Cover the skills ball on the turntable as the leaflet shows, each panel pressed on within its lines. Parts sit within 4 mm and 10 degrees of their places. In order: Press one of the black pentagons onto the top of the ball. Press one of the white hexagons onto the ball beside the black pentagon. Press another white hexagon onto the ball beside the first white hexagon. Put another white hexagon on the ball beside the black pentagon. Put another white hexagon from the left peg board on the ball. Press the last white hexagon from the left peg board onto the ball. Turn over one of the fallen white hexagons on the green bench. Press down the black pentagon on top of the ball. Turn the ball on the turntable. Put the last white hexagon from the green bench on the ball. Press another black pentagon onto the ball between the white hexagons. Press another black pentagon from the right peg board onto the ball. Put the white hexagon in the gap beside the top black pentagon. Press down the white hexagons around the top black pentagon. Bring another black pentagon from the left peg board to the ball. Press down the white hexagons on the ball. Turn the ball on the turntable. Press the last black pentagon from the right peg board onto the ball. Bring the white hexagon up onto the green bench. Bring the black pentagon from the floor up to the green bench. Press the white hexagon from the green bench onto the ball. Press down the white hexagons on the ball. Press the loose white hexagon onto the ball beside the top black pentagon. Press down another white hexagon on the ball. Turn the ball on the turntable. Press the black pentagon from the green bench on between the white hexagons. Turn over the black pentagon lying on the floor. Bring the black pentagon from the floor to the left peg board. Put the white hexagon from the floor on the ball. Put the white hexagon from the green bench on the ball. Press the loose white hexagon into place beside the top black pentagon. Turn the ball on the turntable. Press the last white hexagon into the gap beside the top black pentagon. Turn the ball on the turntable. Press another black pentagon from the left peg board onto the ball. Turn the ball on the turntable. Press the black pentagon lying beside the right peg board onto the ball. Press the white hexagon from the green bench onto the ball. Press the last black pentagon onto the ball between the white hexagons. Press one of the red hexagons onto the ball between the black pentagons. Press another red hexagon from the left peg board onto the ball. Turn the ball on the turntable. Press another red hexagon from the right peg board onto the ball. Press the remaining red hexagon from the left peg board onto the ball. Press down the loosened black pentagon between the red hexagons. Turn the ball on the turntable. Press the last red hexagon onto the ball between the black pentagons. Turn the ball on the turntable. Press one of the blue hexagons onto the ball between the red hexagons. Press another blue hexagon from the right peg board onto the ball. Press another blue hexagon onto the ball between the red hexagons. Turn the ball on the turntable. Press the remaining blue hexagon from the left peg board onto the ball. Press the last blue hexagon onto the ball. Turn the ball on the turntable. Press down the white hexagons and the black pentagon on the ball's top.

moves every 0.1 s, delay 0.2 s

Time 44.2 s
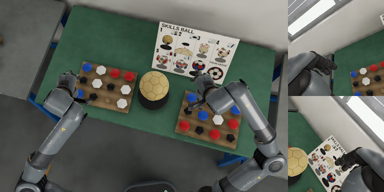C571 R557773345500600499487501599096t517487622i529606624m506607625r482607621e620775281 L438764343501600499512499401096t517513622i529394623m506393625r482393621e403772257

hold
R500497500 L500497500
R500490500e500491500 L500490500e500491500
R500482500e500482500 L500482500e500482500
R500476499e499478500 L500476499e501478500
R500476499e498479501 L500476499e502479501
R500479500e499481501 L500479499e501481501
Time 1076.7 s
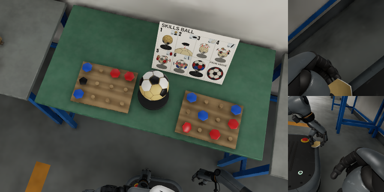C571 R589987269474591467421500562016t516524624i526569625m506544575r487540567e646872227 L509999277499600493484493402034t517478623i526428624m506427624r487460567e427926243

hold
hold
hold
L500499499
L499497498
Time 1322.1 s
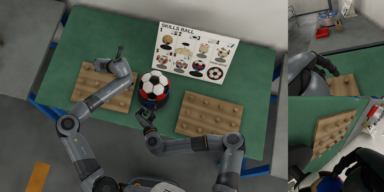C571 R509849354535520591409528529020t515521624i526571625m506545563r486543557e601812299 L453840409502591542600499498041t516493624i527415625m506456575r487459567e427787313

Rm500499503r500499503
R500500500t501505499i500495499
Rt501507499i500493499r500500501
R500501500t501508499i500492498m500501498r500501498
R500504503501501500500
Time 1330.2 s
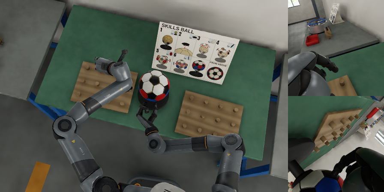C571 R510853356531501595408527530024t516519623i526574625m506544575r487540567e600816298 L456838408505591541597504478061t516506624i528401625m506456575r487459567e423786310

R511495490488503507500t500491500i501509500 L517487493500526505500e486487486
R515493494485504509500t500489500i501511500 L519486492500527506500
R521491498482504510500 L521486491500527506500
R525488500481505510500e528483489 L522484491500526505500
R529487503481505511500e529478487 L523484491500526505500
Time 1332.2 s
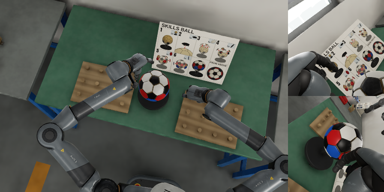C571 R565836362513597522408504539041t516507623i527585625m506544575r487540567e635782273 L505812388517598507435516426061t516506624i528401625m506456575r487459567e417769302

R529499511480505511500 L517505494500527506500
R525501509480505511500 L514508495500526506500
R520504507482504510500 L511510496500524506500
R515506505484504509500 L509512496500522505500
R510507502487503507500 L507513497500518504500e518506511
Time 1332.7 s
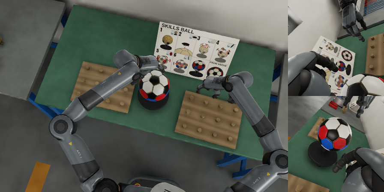C571 R581835367493599486411500546041t516507623i527585625m506544575r487540567e631784280 L514814383508600501406508468061t516506624i528401625m506456575r487459567e427773311

R506508500490502505500 L505514498500513503500e515504509
R503508498493502504500 L503513499500508502500
R501508497496502502500 L501513499500504502500
R500505498498501500500 L500507499500502501500
L500502499
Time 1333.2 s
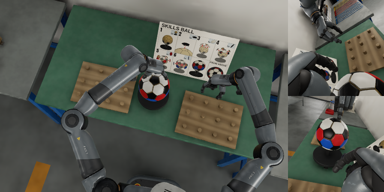C571 R585839367479591465414500551041t516507623i527585625m506544575r487540567e625789286 L518821382501600500400501498061t516506624i528401625m506456575r487459567e436777316

R500500500500500500500
hold
L500501500
L500504500
L499507499
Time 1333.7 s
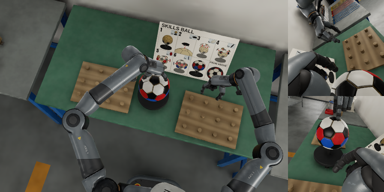C571 R586840367478591464414500552041t516507623i527585625m506544575r487540567e625790287 L518823382501600500400501499061t516506624i528401625m506456575r487459567e436778317

L499509499
L499509499501500500500
L500510499
L500511500
L500510500
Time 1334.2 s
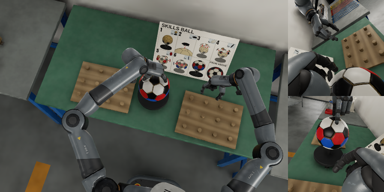C571 R585840367478591464414500552041t516507623i527585625m506544575r487540567e625790287 L518827382501600500400501499061t516506624i528401625m506456575r487459567e436780317

L500508500500499500500
L500508500500491500500
L499507500499481500500t501497501i500502501e487491492
L498505500499470500500i500504501
L498504499500461500500t504494501
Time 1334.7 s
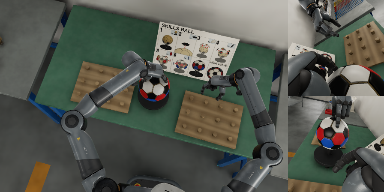C571 R586840367478591464414500552041t516507623i527585625m506544575r487540567e625790287 L518830382501600501401501490066t514510623i529399624m506456575r487459567e434781316

L498504498500458499500i499506501
L498504498500459499500t505493501
L499503498500460499500t505493502i499508502
L500503498500461499500t505492502e503493500
L500503498500467499500t505492502i499510502
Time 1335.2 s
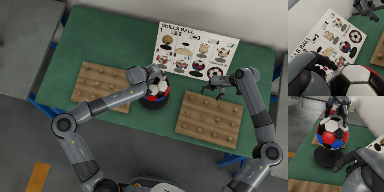C571 R585840367478591464414500552041t516507623i527585625m506544575r487540567e625790287 L516830382500600500432500427066t515509622i529397624m506456575r487459567e427772311

L500503498500474500500t506491502i499510502
L501503498500484500500t506491503i499510503
Lt506490503i499511503
L501503499500498500500i499512503
Lt506489502i499512502
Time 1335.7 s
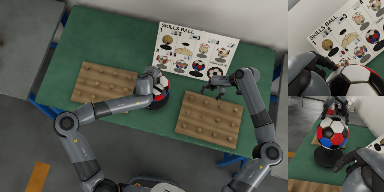C571 R585840367478591464414500552041t516507623i527585625m506544575r487540567e625790287 L516830381501600501472501404065t516509623i529398624m506456575r487459567e429770311

Lt505489502i499513502
Lt505490503i499511503
L501502499t505490503
L501499499
L502496499t505493502i499509502
L501492499
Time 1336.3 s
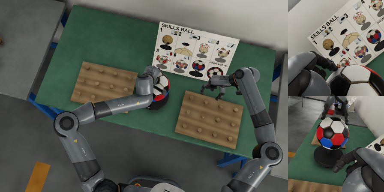C571 R585840367478591464414500552041t516507623i527585625m506544575r487540567e625790287 L516830381500600501473501404064t517508623i529399625m506456575r487459567e429770311

L501490498t502496501i500504501
L501489497502499500500t499500500i500499500
L501488495506497501500t497506499i501494499
L503488491509496502500t496507498i501491498e500492497
L506490486512494504500t497506498i501492498
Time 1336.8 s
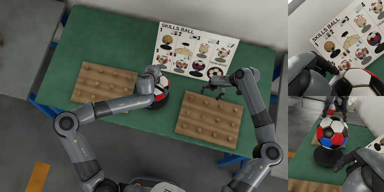C571 R586840367478591464414500552041t516507623i527585625m506544575r487540567e625790287 L517826381500600502473502404054t521503625i528407627m506456575r487459567e429768311

L508492481516492504500t498499500i500497499
L511497477518492504500t499492500i500505499
L512502474520491505500t499486501i499511500
L510506477519491505500t500488500i499510500
L508510483517492504500t500490500i499511500
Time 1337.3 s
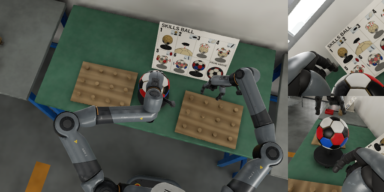C571 R586840367478591464414500552041t516507623i527585625m506544575r487540567e625790287 L519821373493596527484525405060t517506624i528402626m506456575r487459567e431766311

L505511489514493503500t500490500i499511500e524506512
L503510494512494503500t500489500i499510500
L501509499509496503500t500490500i499511500
L499509502505498502500t500492500i499512500
Lt500493500i500506500
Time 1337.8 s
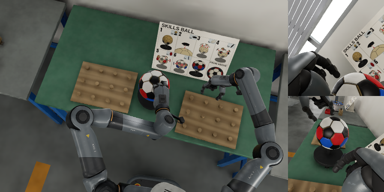C571 R586840367478591464414500552041t516507623i527585625m506544575r487540567e625790287 L523825366481583553495553415034t517488624i527419625m506456575r487459567e443770318

L499502500t500493500i500506500
Lt500498499i499507499m500500499
Li500503500m500501500
Lt500499500i500499500m500501500
L499503502
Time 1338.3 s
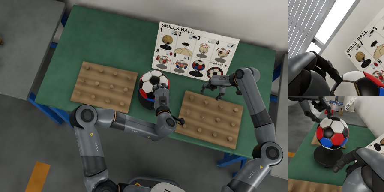C571 R585840367478591464414500552041t516507623i527585625m506544575r487540567e625790287 L522827366478580556496557418017t517477624i525432625m506456575r487459567e445772319

L497506505
L497506505m500499500
L498503503501499500500
L499503502
L499503502
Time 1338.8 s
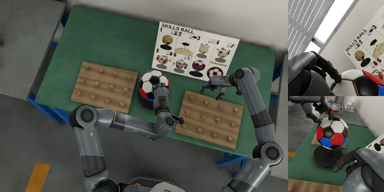C571 R585840367478591464414500552041t516507623i527585625m506544575r487540567e625790287 L521829368478580556496557418016t517476624i526431625m506457575r487459567e444773319

L498504502
L498505503
hold
L498505504
hold
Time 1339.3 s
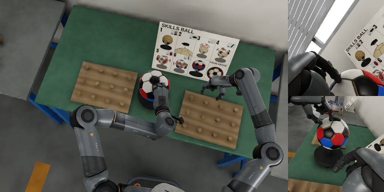C571 R586840366478591464414500552041t516507623i527585625m506544575r487540567e625790287 L521829368478579557496557418016t516476624i526431625m506456575r487459567e445774319

L497506504t501501500
L497506504500500500500
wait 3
L497507505
hold
Lt502501500i500501499
hold
Lt502502501
hold
L498505504t501500500m500500499r500500499
L498503502
L499501501m500500498
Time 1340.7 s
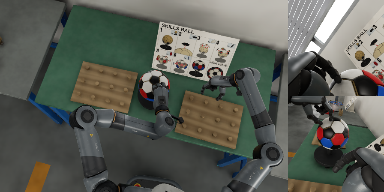C571 R586839366478591464414500552041t516507623i527585625m506544575r487540567e625790287 L521830368479580557496557418016t517476623i525431624m506456575r487459567e444774319

L499500500r500500499
L500498499
L501496497
L503493496499500500500e503493499
L504491496498500501500t499501501i500499501m500500502r500500502
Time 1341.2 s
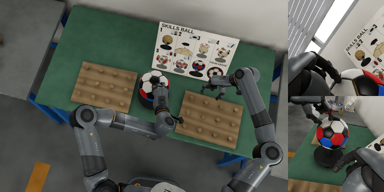C571 R585840367478591464414500552041t516507623i527585625m506544575r487540567e625790287 L521829368478580556496557418016t517476623i525432624m506456573r487459565e444774319

L507489498494499504500t499500500m500500501r500500501
L509489502490499507500
L513490509486498510500t500499500m500500501
L516491515483498512500i500502500
L519493521480498513500t500496501i499505500
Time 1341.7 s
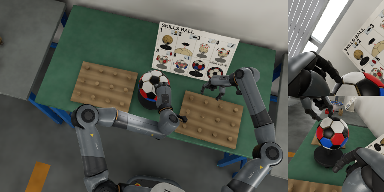C571 R585840367478591464414500552041t516507623i527585625m506544575r487540567e625790287 L524825367473583549494549413017t517477623i526431625m506456574r487459566e447770319

L520497527478498515500t500496500
L517502526480498514500t500499500i500502500m500500499
L511506522482498512500t500498500i500501500m500501500r500500501
L505507516485499510500
L501507511488499508500e525505498
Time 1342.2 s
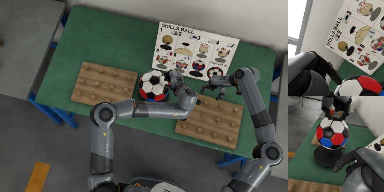C571 R586840367478591464414500552041t516507623i527585625m506544575r487540567e625790287 L533823377449585515490511401011t517473624i525435625m506456575r487459566e467768321

L498507507492499506500
L497506504495500504500m500499500
L497505501
hold
hold
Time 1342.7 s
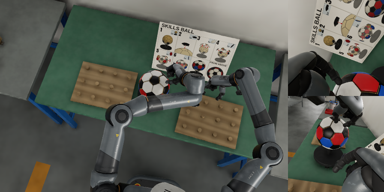C571 R586840367478591464414500552041t516507623i527585625m506544575r487540567e625790287 L534826382437578496492488401009t517472624i525435625m506457575r487459567e479771321

L499500500
hold
hold
L497504499t500499500i500501500
L495507498
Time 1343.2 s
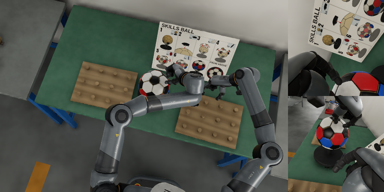C571 R586840367478591464414500552041t516507623i527585625m506544575r487540567e625790287 L533827382437578496492488401010t517472624i525435625m506456575r487459567e479772321

L495506499
L497504499501500499500
L498503499
L498503499
L497504500
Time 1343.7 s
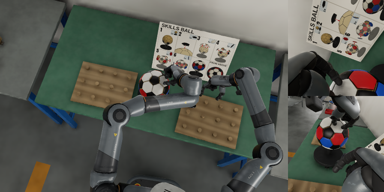C571 R586840367478591464414500552041t516507623i527585625m506544575r487540567e625790287 L531829382438578497492489401008t516471624i525436625m506456575r487459567e477772321

L496505500
L495506500
L494507500t501501500i500500499
hold
hold
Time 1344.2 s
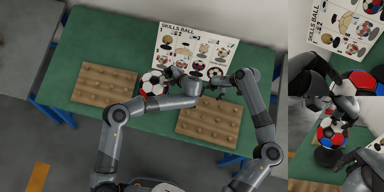C571 R586840366478591464414500552041t516507623i527585625m506544575r487540567e625790287 L531829382438579497491490401008t516470624i525436625m506456575r487459567e476772321

R498500502 L494507501i500501500
Lt501500500m500500499r500500499
R498500501
L496505501r500500498
L498502501m500500499
R499500501 L499501501
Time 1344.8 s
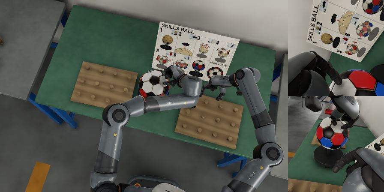C571 R586840367478591464414500552041t516507623i527585625m506544575r487540567e625790287 L531830382438579497491490401008t516470623i525436625m506456574r487459566e476772321

L500499501
R500500500 L501498500i500499500
L502496500
R501500499 L505493501499499499500t500501500i500500501m500500501r500500502
L506491502498498498500i500501500
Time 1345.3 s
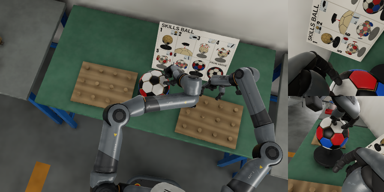C571 R585840367478591464414500551041t516507623i527585625m506544575r487540567e625790287 L531829382438578497492489401008t517471623i525436625m506456573r487459565e476773321

L504494501499499498500i500501500
hold
L499500500
Li500499500
L500498501499499499500
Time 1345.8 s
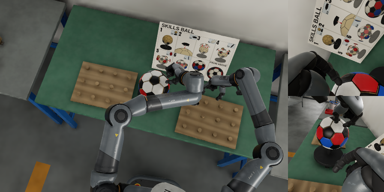C571 R586840367478591464414500552041t516507623i527585625m506544575r487540567e625790287 L533826382440580494493488401009t517472623i525437625m506456574r487459567e478772321

L501495502498498497500
L500493504497496495500
L496493507495494492500
L492494511493492488500
L487494515492490485500
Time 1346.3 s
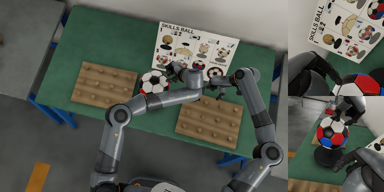C571 R586840367478591464414500552041t516507623i527585625m506544575r487540567e625790286 L534824383445583489497484401009t517472623i525436625m506456574r487459567e478772321

L482494518491489483500
R499500500 L477496520489487482500
L476498520489487481500
L476501519489487481500
L479504514490488482500
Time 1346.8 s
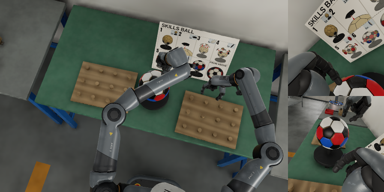C571 R586840367478591464414500552041t516507623i527585625m506544575r487540567e625790286 L526822392477591464509465407009t517472623i525436625m506456574r487459567e474774322

R501500500 L485508509491489484500
L490508505492490487500
L494508501494492489500
L497509498496495492500
L498508496497497495500
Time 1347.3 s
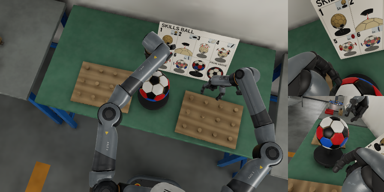C571 R586840367478591464414500552041t516507623i527585625m506544575r487540567e625790287 L519825397513584447515446417009t517472623i525436625m506456574r487459567e470779323

L500506496
hold
hold
hold
L501502498t500501500i500499500e497497499
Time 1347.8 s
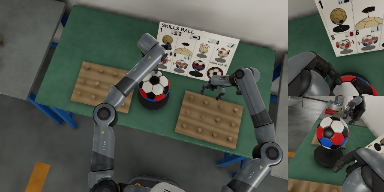C571 R586840367478591464414500552041t516507623i527585625m506544575r487540567e625790287 L518828396521581445514442420009t517472623i525436625m506456574r487459567e465782323

L502504496501499500500
L502504496
L501503497
L501502497500500499500
L500504497
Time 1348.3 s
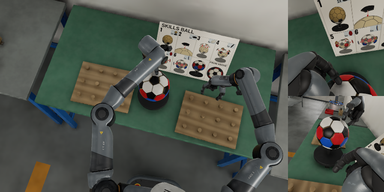C571 R586840367478591464414500552041t516507623i527585625m506544575r487540567e625790287 L519829394521581446515443420010t517472623i525435625m506456574r487459567e463781323

L500505497t500501501
L500506496t500501501
L500507496
L500509495t499503501
hold
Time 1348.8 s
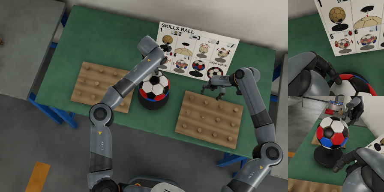C571 R586840367478591464414500552041t516507623i527585625m506544575r487540567e625790287 L519829394522581446515443419009t518471623i525435625m506456574r487459567e461781323

hold
L502506499t498504501
L502502501t497505501
R500499500 L502500502
L502498502t498504501
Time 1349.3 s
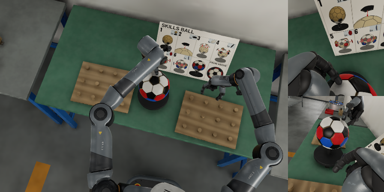C571 R586840367478591464414500552041t516507623i527585625m506544575r487540567e625790287 L519829394522581445515442420009t517471623i525435625m506456574r487459567e461781323

L501496502
L500495503t501500500i500498500
L500495503
L500496503i500499500
L500494504
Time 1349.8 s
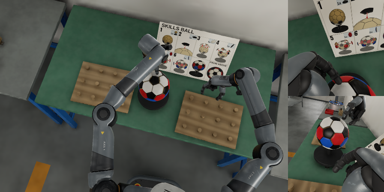C571 R586840367478591464414500552041t516507623i527585625m506544575r487540567e625790286 L520828395522581446514442420013t516475624i525434625m506456574r487459567e464781323

L499492505501499499500
L494490504502497497500
L486489502504496494500
L477492498505495492500
L472496493505494491500t500498499i500502500
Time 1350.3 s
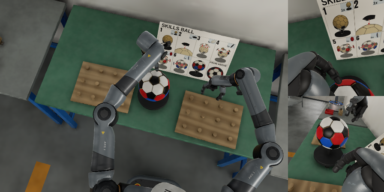C571 R586840367478591464414500552041t516507623i527585625m506544575r487540567e625790286 L519823398526582448515444419013t517474624i525433625m506456574r487459567e465780323

L470502487505494490500t500497499i500501500r500500499e440503485
L473506484505494490500t500498500i500502500e444504481
L481510484504494491500t500499500e455505480
L488512486504495492500m500500499
L495511490503497494500m500500501r500500501
